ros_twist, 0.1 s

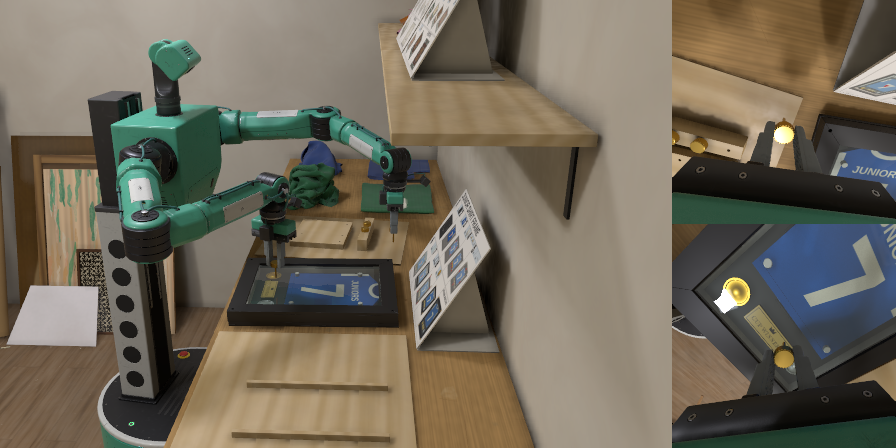R 452 -276 112, 0 1 -100, 96 -28 0, 24. L 733 27 112, 0 0 -100, 16 -99 0, 24. Base. Camera 925 -1792 831, -19 91 -36, 98 20 -1

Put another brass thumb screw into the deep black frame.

right_twist: {linear: {x: -0.100, y: -0.212, z: -0.001}, angular: {x: -0.02, y: 0.01, z: 0.72}}
right_gripper: {position: 0.000}
left_twist: {linear: {x: -0.002, y: -0.150, z: 0.000}, angular: {x: 0.00, y: 0.00, z: 0.00}}
left_gripper: {position: 0.000}
cmd_vel: {linear: {x: 0.000, y: 0.000}, angular: {z: 0.00}}
